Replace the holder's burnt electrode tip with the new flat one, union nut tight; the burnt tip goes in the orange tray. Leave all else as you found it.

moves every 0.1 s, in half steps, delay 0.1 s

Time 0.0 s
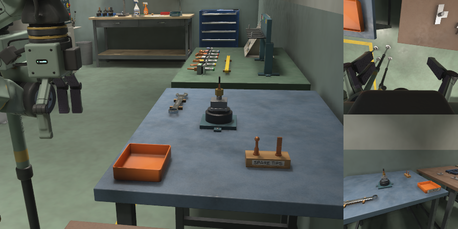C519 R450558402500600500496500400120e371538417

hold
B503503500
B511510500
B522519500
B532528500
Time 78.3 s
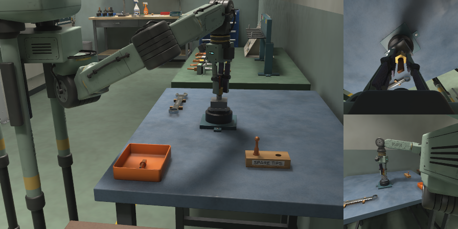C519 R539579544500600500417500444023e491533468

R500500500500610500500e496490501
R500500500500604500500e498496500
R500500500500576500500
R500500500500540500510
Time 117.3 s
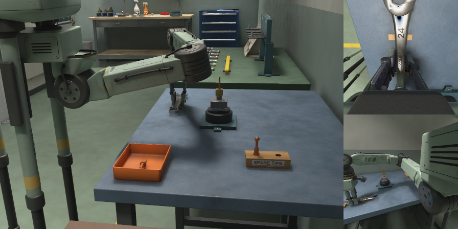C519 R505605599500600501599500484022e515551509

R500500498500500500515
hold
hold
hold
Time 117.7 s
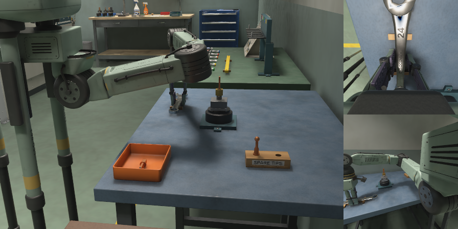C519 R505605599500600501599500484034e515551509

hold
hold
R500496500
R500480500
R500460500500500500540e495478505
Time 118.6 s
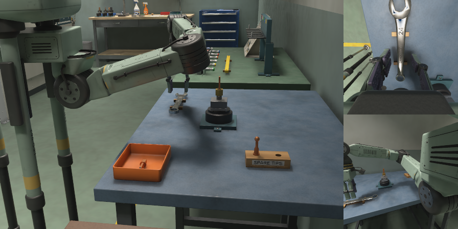C519 R505587599500600501599500484058e513542510

R502396500498500500540e484452515
R500408500500500500540e485458513
R500428500500500500539e487466511
R500452500e490476508
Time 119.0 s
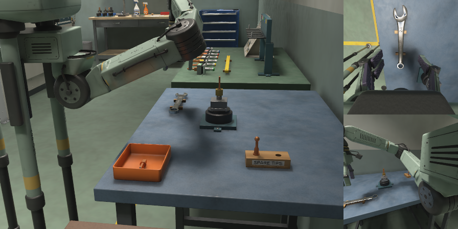C519 R505568598500600501599500484093e510534512

R502478500
R502494500
hold
R500500500
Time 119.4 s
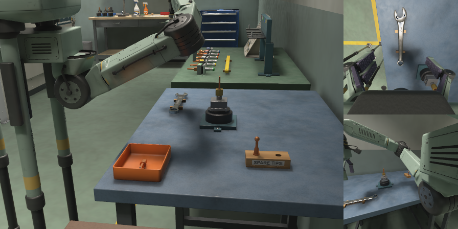C519 R506565599500600500599500484114e509532513

hold
hold
hold
hold
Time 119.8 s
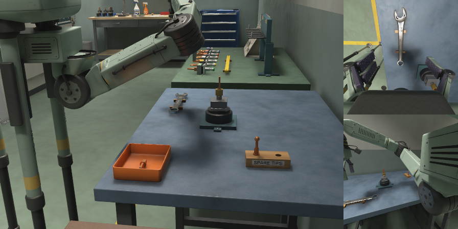C519 R506565599500600500599500484114e509532513

hold
hold
hold
hold
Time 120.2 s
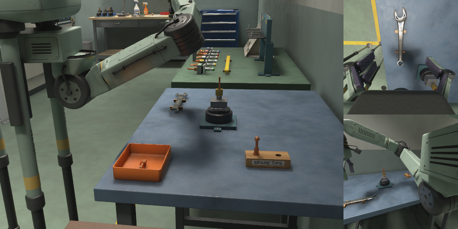C519 R506565599500600500599500484114e509532513

done
